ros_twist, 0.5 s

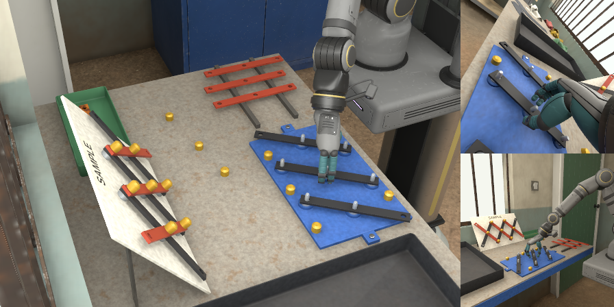R 383 320 27, -3 2 -100, 58 82 0, 32, tips 13 17 105, 20 61 105, 5 61 105. Base. Camera 907 1035 830, -31 -68 -66, -92 40 2

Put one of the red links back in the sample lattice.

twist: {linear: {x: 0.005, y: -0.051, z: 0.044}, angular: {x: -0.01, y: 0.01, z: -0.60}}
gripper: {position: 0.032}
thumb: {thumb_x: -0.002, thumb_y: 0.001, thumb_z: 0.000}
index: {index_x: 0.000, index_y: 0.000, index_z: 0.000}
middle: {middle_x: 0.000, middle_y: 0.000, middle_z: 0.000}
cmd_vel: {linear: {x: 0.000, y: 0.000}, angular: {z: 0.000}}
